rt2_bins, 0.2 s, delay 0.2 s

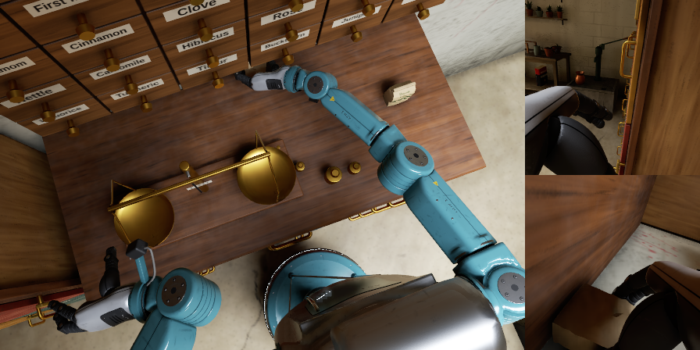R 775 7 51, 89 8 -46, -9 100 0, 58, tips 15 11 124, 21 84 126, 4 84 125. L 352 444 392, 61 41 -68, 47 -88 -10, 96, tips 15 12 123, 21 -106 124, 4 -106 125. Camera 299 154 1081, 17 -6 -98, -34 -94 0

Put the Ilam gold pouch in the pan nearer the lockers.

0 121 128 141 128 128 128 144 128 129 128 128 126 127 128 126 128 128 128 128 128 128 128 0 128 128 128 128 128 128 128 128 128
